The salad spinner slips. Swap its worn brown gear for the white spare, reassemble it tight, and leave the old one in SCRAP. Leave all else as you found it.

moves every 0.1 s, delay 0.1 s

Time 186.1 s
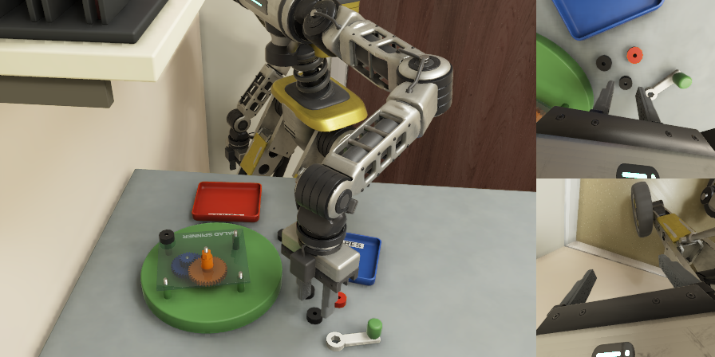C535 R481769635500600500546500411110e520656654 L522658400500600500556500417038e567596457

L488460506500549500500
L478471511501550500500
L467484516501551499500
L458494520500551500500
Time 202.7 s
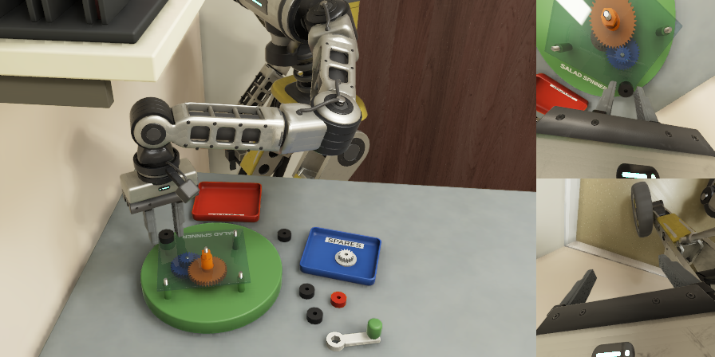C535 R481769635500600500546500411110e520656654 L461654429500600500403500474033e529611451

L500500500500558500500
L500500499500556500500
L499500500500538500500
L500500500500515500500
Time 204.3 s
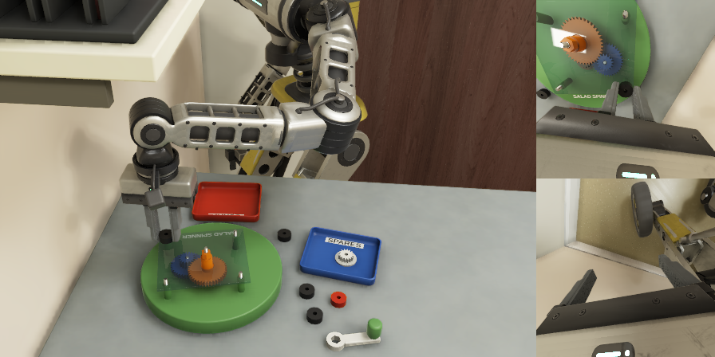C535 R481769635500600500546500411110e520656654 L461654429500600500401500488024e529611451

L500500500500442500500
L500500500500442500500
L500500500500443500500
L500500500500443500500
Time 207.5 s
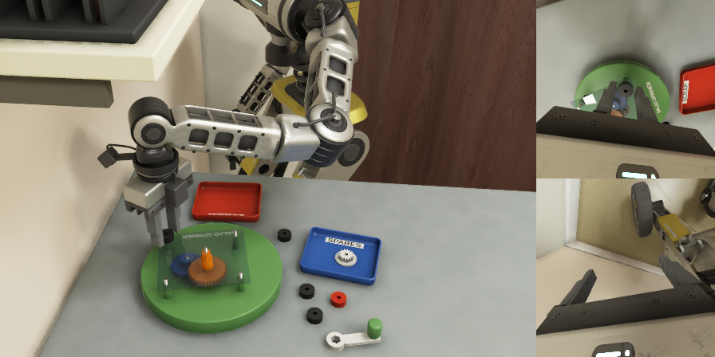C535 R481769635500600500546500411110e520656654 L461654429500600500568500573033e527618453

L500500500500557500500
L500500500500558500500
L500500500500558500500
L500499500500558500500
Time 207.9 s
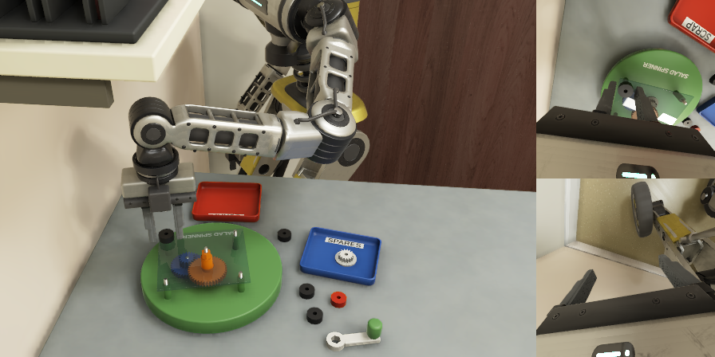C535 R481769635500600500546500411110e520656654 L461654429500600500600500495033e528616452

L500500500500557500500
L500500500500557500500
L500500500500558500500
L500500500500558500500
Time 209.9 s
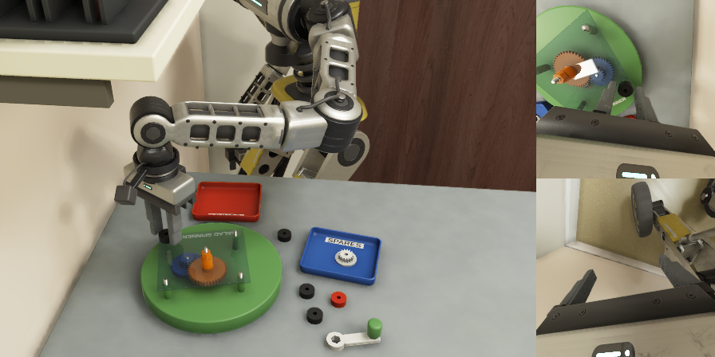C535 R481769635500600500546500411110e520656654 L461654430500600500419500559033e530610451

hold
L500500500
hold
L500500500500498500500
L500500500500480500500
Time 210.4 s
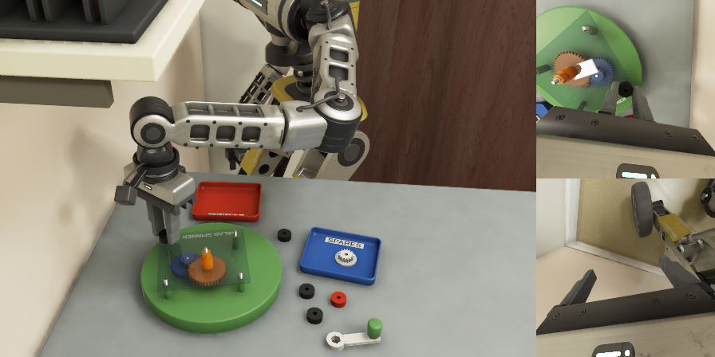C535 R481769635500600500546500411110e520656654 L461654429500600500419500558024e530610451

L500500500500458500500
L500500500500446500500
L500500500500443500500
L500500500500442500500
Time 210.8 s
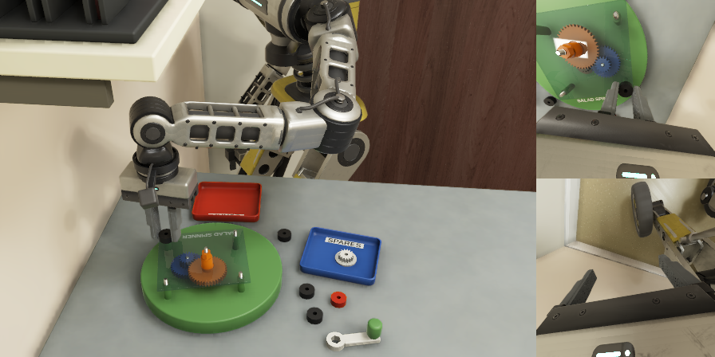C535 R481769635500600500546500411110e520656654 L461654429500600500400500499024e529611451

L500500500500442500500
L500500500500442500500
L500500500500443500500
L500500500500443500500
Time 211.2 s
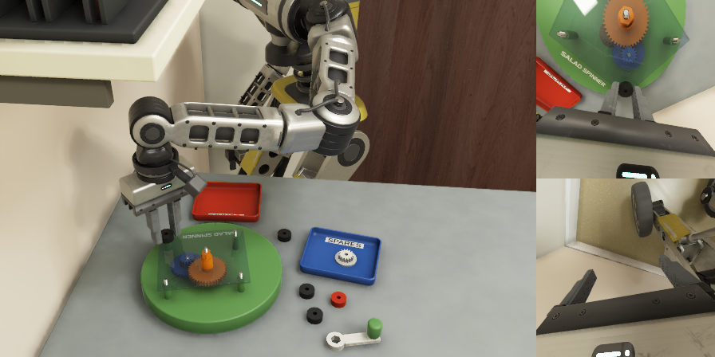C535 R481769635500600500546500411110e520656654 L461654429500600500445500417024e529612451

L500500500500442500500
L500500500500442500500
L500500500500442500500
L500500500500442500500
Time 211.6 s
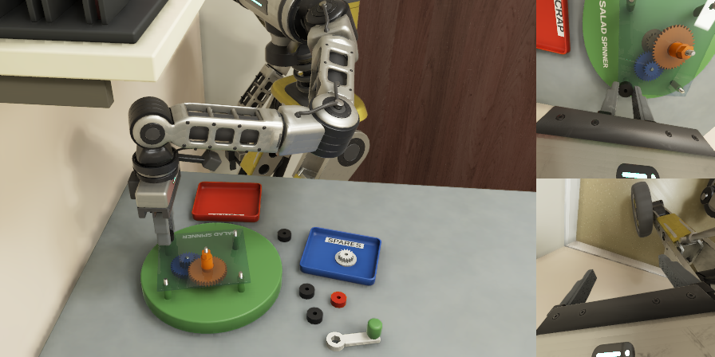C535 R481769635500600500546500411110e520656654 L461654429500600500529500404024e528613452

L500500500500443500500
L500500500500443500500
L500500500500442500500
L500500500500442500500
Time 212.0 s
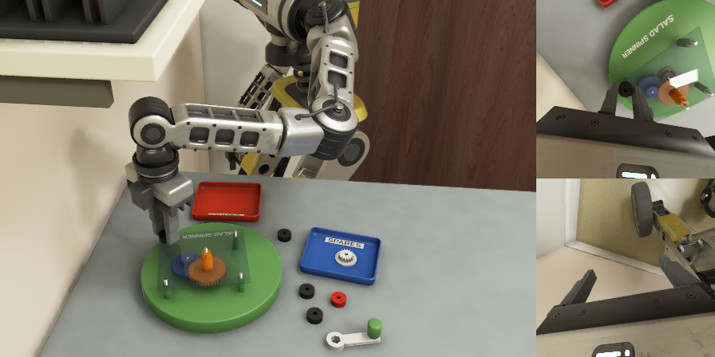C535 R481769635500600500546500411110e520656654 L461654429500600500587500450024e528614452

L500500500500442499500
L500500500500443499500
L500500500500443500500
L500500500500442500500
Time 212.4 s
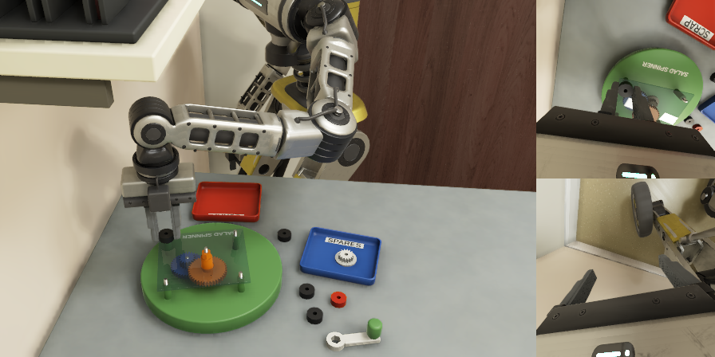C535 R481769635500600500546500411110e520656654 L461654429500600500594500535024e528616452

L500500500500442499500
L500500500500442499500
L500500500500444499500
L500500500500462500500
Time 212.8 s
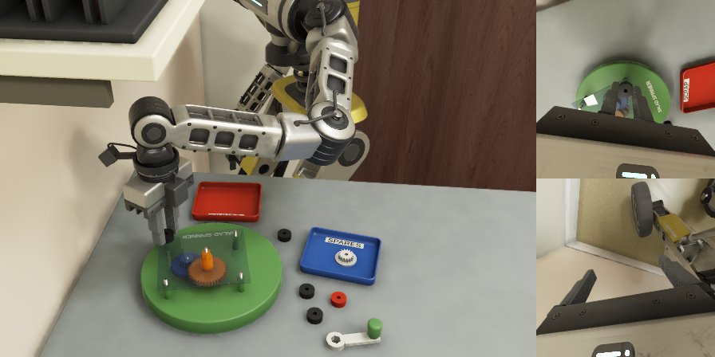C535 R481769635500600500546500411110e520656654 L461654429500600500534500594024e527618453

L500500500500485500500
hold
hold
L500500500500500500510
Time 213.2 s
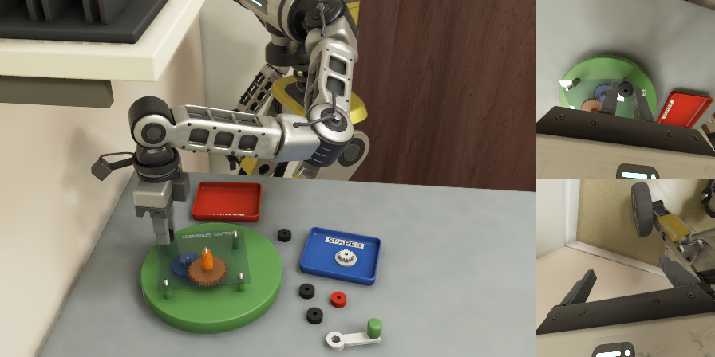C535 R481769635500600500546500411110e520656654 L461654429500600500511500599024e527618453

L500500500500500500509
hold
hold
L500500500500509500500
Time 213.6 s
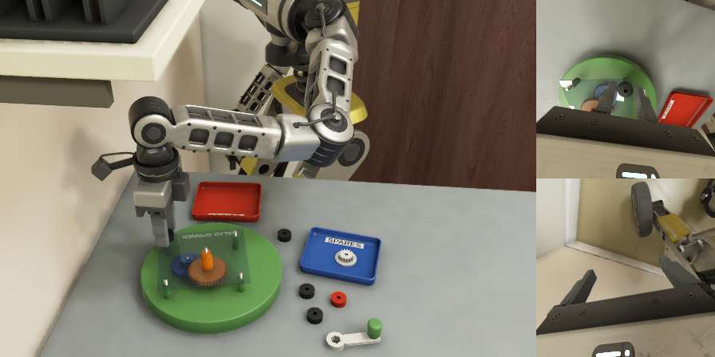C535 R481769635500600500546500411110e520656654 L461654429500600500511500599033e527618453

L500500500500531500500
L500500500500550500500
L500500500500557500500
L500500500500558500500
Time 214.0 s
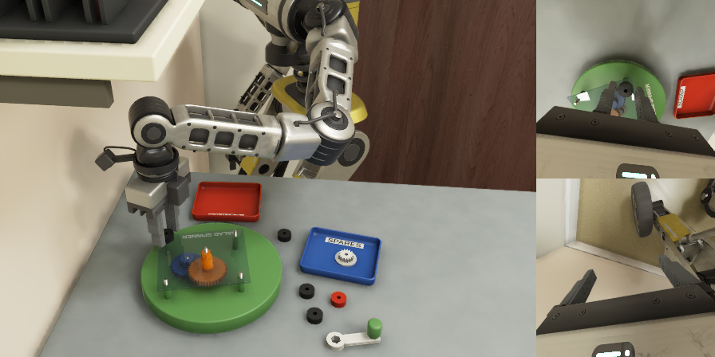C535 R481769635500600500546500411110e520656654 L461654429500600500560500580033e527617452

L500500500500557500500
L500500500500557500500
L500500500500558500500
L500500500500558500500
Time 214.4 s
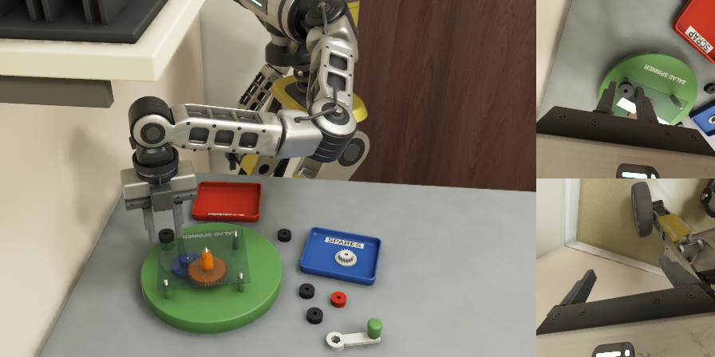C535 R481769635500600500546500411110e520656654 L461654429500600500600500506033e528615452

L500500500500557500500
L500500500500557500500
L500500500500558500500
L500500500500558500500
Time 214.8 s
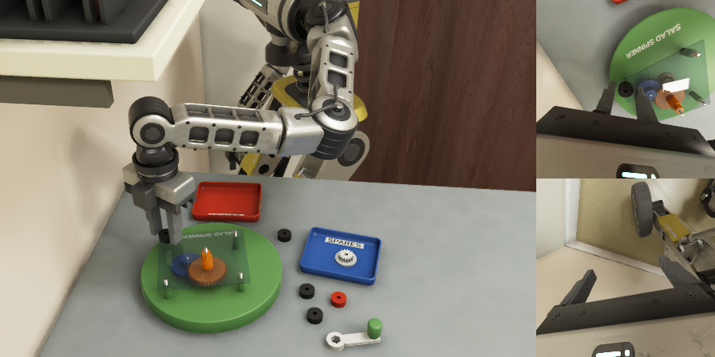C535 R481769635500600500546500411110e520656654 L461654429500600500569500427033e528613452

L500500500500557500500
L500500500500557500500
L500500500501558500500
L500500500501558500500
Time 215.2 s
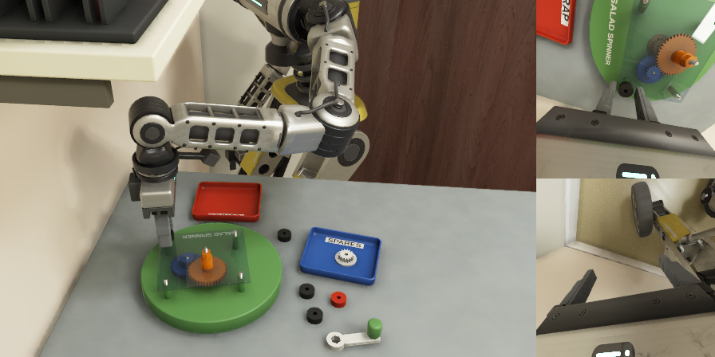C535 R481769635500600500546500411110e520656654 L461654430500600500478500403033e529612451

L500500500500557500500
L500500500500557500500
L500500500500558500500
L500500500500558500500
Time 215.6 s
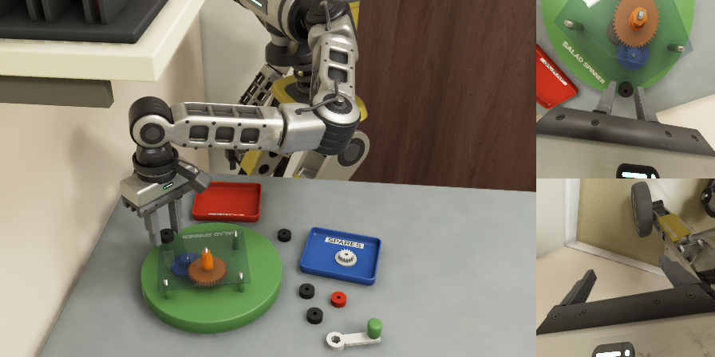C535 R481769635500600500546500411110e520656654 L461654429500600500417500445033e529611451

L500500500500558500500
L500500500500557500500
L500500500500557500500
L500500500500549500500
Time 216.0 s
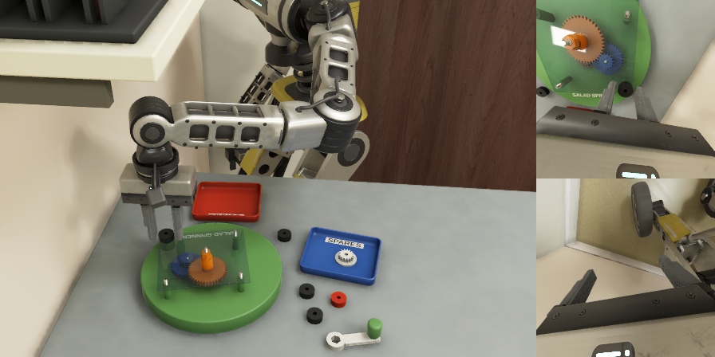C535 R481769635500600500546500411110e520656654 L461654429500600500408500539033e529610451

L500499500500526500500
L500499500500508500500
L500500500
hold
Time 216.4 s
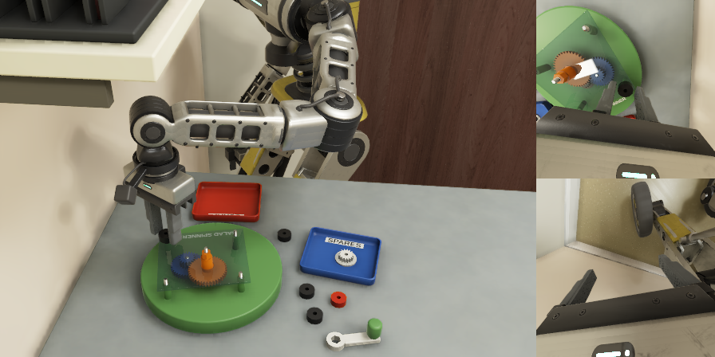C535 R481769635500600500546500411110e520656654 L461654429500600500420500560033e529609451

L500500500500499500467
hold
hold
hold
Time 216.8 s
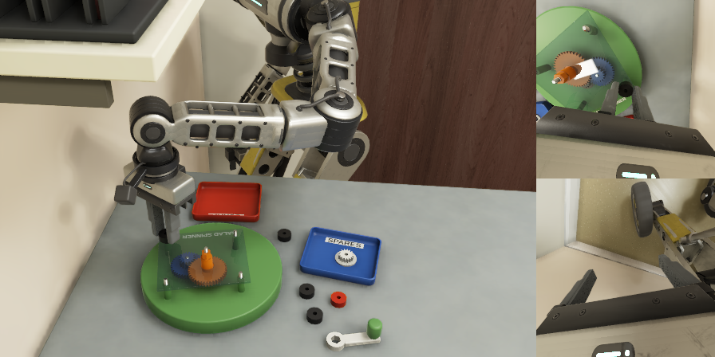C535 R481769635500600500546500411110e520656654 L461654429500600500419500559024e530609451

L500500500500491500500
L500500500500469500500
L500500500500450500500
L500500500500443500500
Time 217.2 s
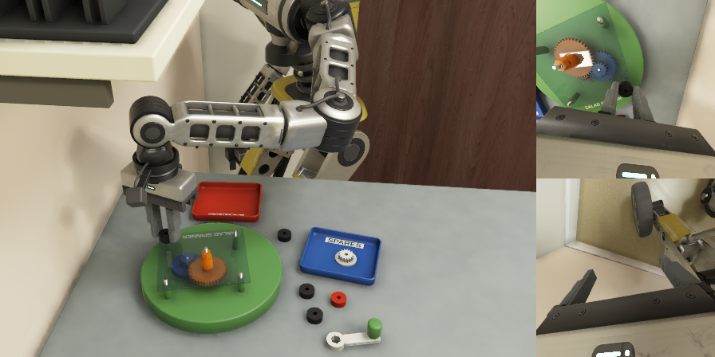C535 R481769635500600500546500411110e520656654 L461654429500600500400500510024e529610451

L500500500500443500500
L500500500500443500500
L500500500500442500500
L500500500500442500500
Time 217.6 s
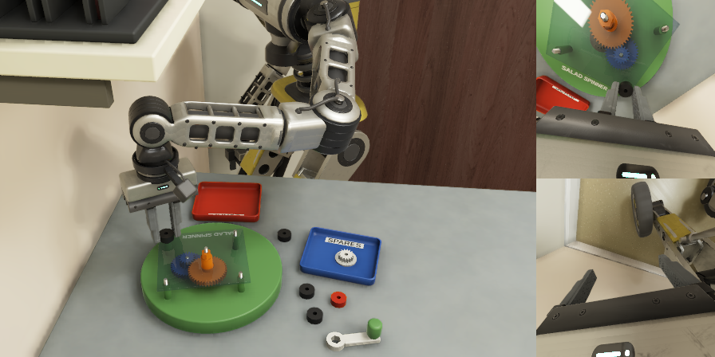C535 R481769635500600500546500411110e520656654 L461654429500600500421500439024e529611451

L500500500500442500500
L500500500500442500500
L500500500500443500500
L500500500500443500500
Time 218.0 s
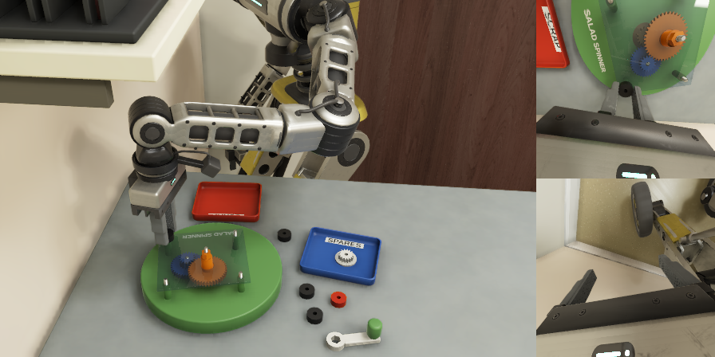C535 R481769635500600500546500411110e520656654 L461654429500600500507500400024e529612451

L500500500500442500500
L500500500500442500500
L500500500500442500500
L500500500500443500500
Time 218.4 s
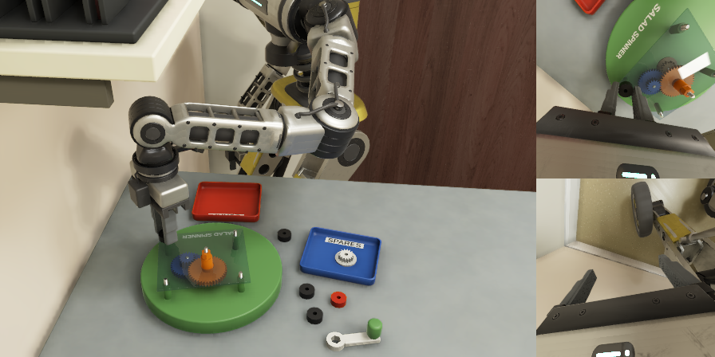C535 R481769635500600500546500411110e520656654 L461654429500600500574500433024e528613452

L500500500500443500500
L500500500500442500500
L500500500500442500500
L500500500500442499500e497506502
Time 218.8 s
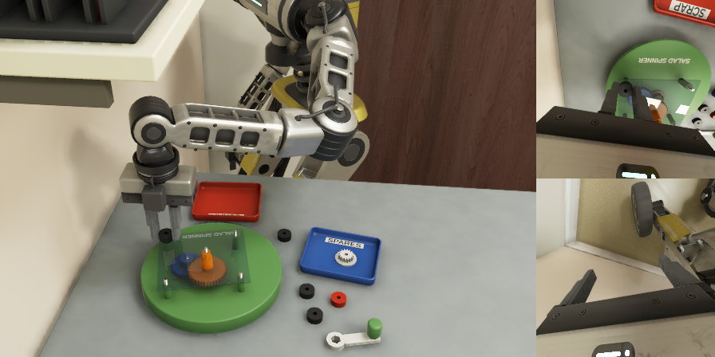C535 R481769635500600500546500411110e520656654 L461654429500600500599500514024e528615452

L500500500500443499500
L500500500500443500500
L500500500500442500500
L500500500500442500500
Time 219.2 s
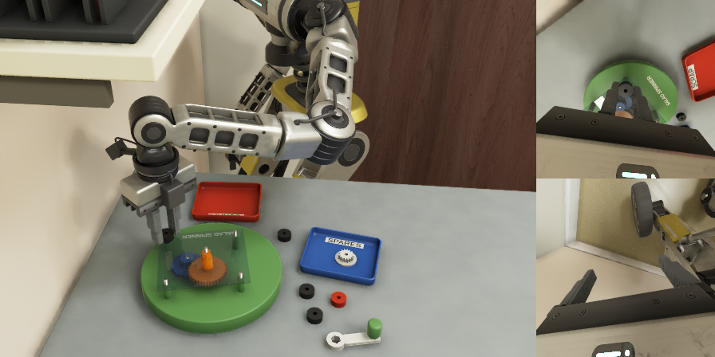C535 R481769635500600500546500411110e520656654 L461654429500600500543500590024e527617453

L500500500500452500500
L500500500500474500500
L500498500
L500493500
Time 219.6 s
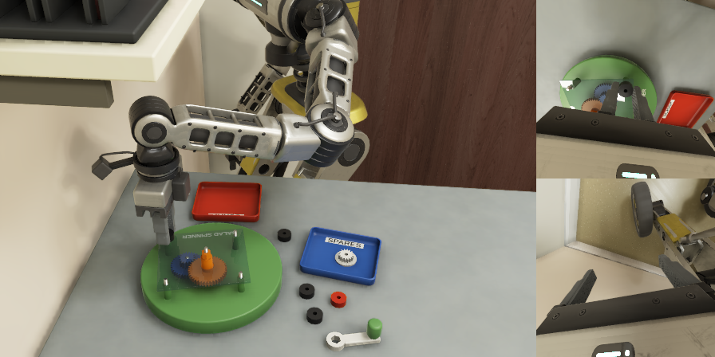C535 R481769635500600500546500411110e520656654 L461653429500600500511500599024e527618453

L500487500
L500479500
L499476500e496486497
L500480500e499486497
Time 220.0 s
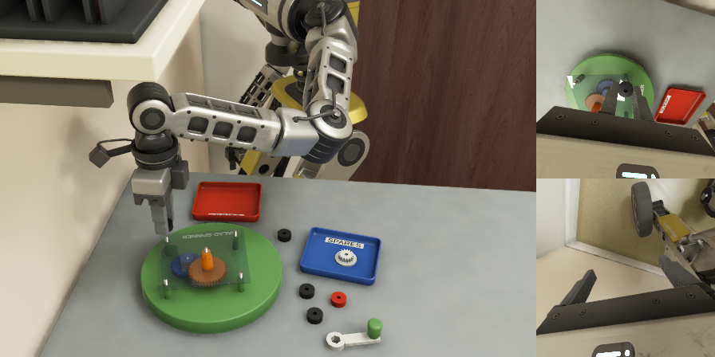C535 R481769635500600500546500411110e520656654 L461645429500600500511500599024e525614452

L501488500e500491498
L500495500e498496499
Le499499500
hold
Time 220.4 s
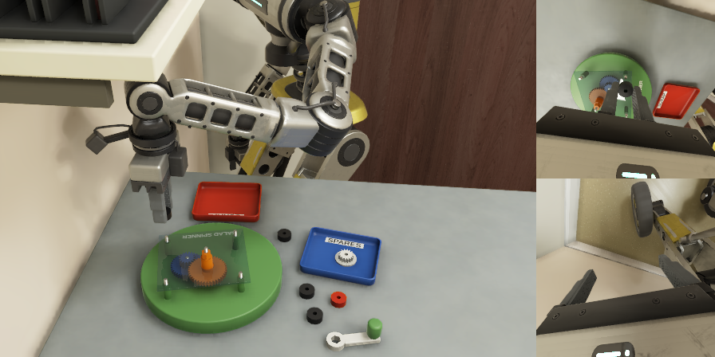C535 R481769635500600500546500411110e520656654 L461642429500600500511500599024e525612452

hold
L505501503500506500500e507496498
L511500507500513500500e517494497
L519499512500524500500e525494497
L526500517500534500500e533495498
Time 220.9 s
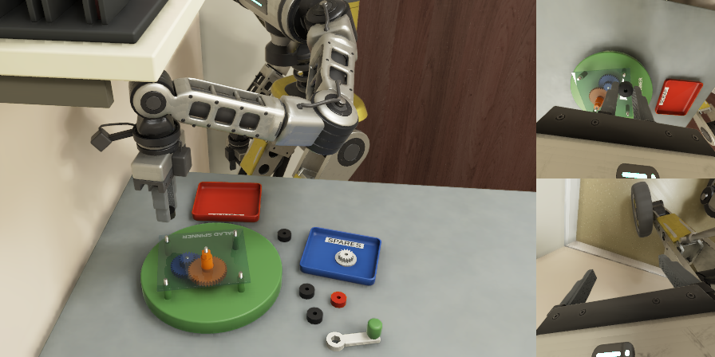C535 R481769635500600500546500411110e520656654 L465642431500600500525500597024e532610451

L532501521501541500500e537492499
L535500523501545500500
L536499523500547500500
L536499523500547500500
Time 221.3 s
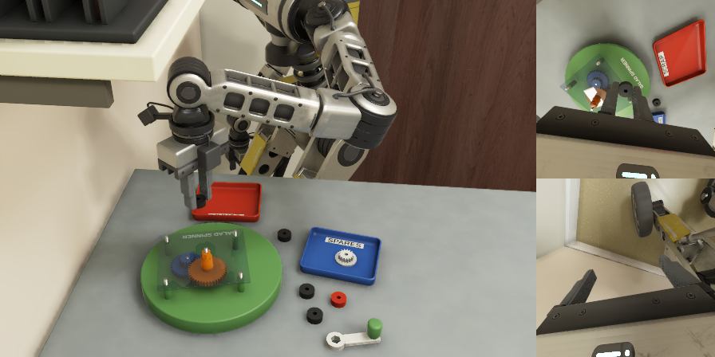C535 R481769635500600500546500411110e520656654 L479642441500600500578501563024e550606452

L536500524501547499500
L536500524501547499500
L535500523500547500500
L535501523500547500500
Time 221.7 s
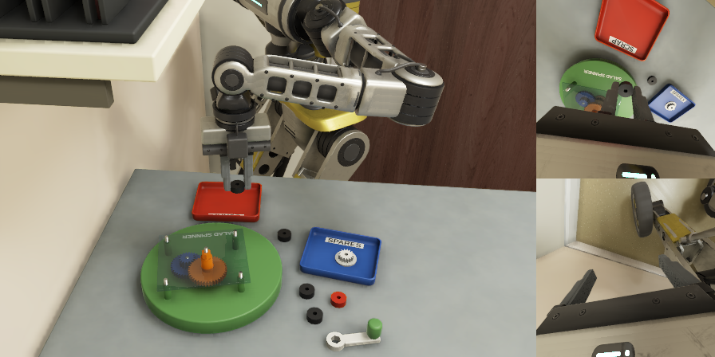C535 R481769635500600500546500411110e520656654 L497642453500600500599500487024e568595457

L532505521501547500500
L527510517501548500500
L519519512500548500500
L513527508500547500500
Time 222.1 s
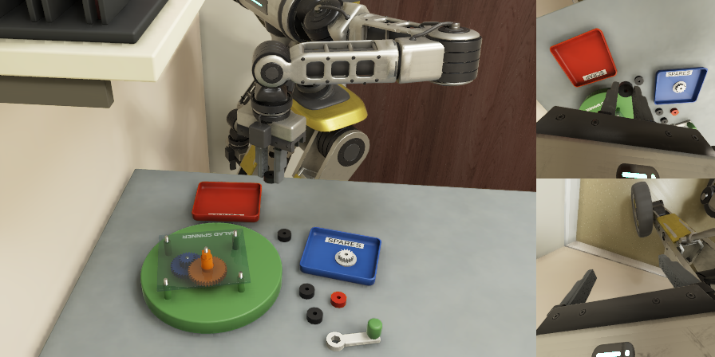C535 R481769635500600500546500411110e520656654 L508645460500600500572500431024e580584466

L507535504500547500500
L502539501500545500500
L500537500500536500500
L500531500500525500500
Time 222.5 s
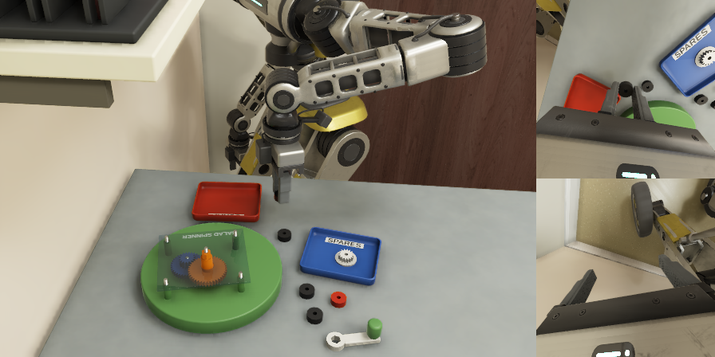C535 R481769635500600500546500411110e520656654 L510661462500600500513500401024e578585465

L500522500500513500500
L500514500
L500506500500501500500
hold
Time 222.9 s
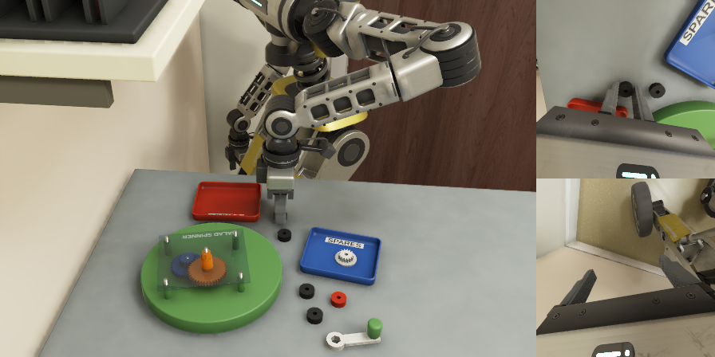C535 R481769635500600500546500411110e520656654 L510670462500600500495500400024e576586463

hold
L500501500500499500514
hold
hold
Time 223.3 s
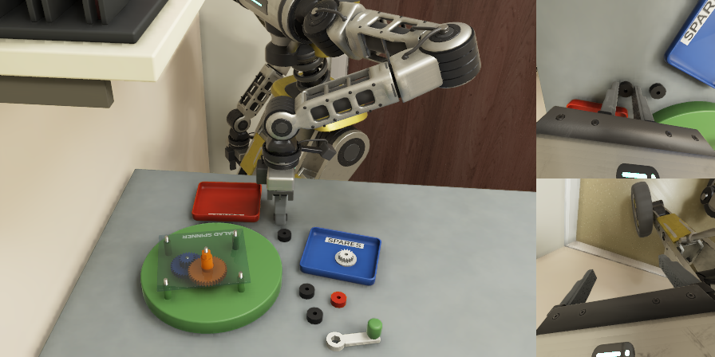C535 R481769635500600500546500411110e520656654 L510670462500600500495500400038e576587463

hold
L500495500
L500488499
L499476499500499500500
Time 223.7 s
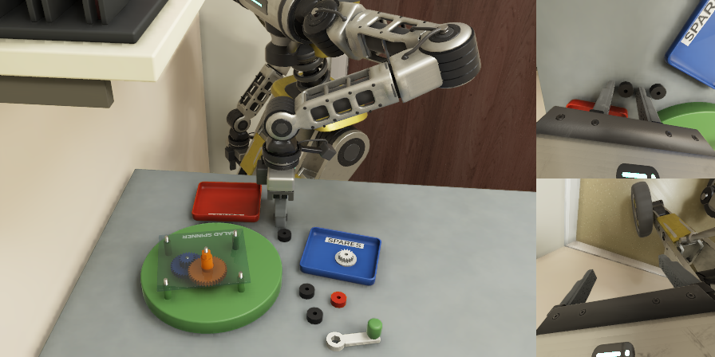C535 R481769635500600500546500411110e520656654 L510668462500600500496500400038e577586464

L500462500500496500500e509496508
L498452498500493500500
L495448492500492500500
L488457480500492500500
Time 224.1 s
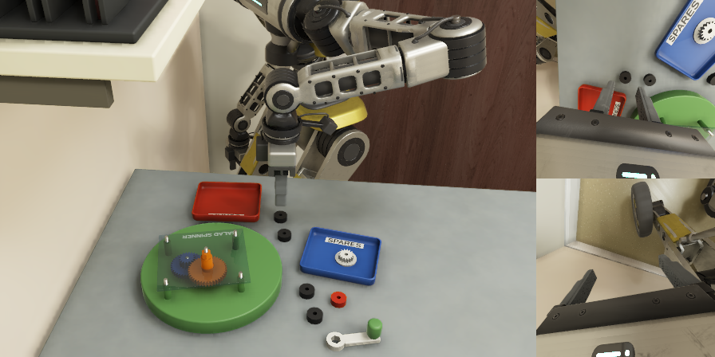C535 R481769635500600500546500411110e519656654 L509651461500600500503500400038e580584466

L477474465500491500500
L470489455500491499500
L468497451500492499500
L468500451500492500500
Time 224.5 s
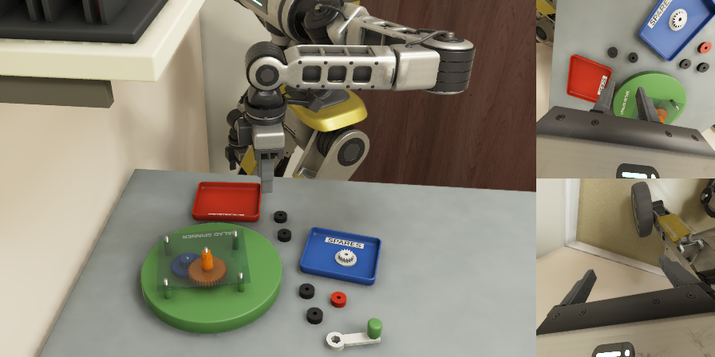C535 R481769635500600500546500411110e519656654 L499640445500600500516500401038e567595457

L468501450500492500500
L469502452499493500500
L470502456499494500500
L476501464499495500500
